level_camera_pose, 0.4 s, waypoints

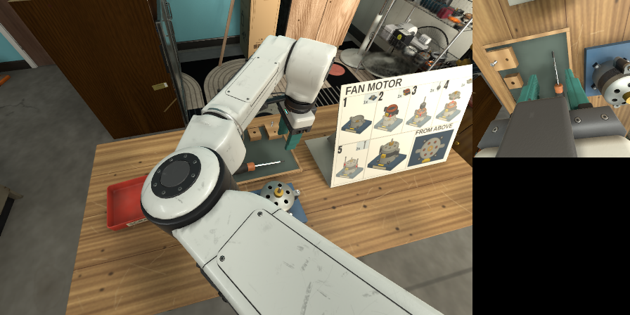R 142 447 371, 0 100 1, 24 1 -97, 46. Base. Head -12 56. Camera 577, 0 83 56, 100 0 0
R536612343500600501524501403046 B500500500 E500500

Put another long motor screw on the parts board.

R540607307500600500523500403046
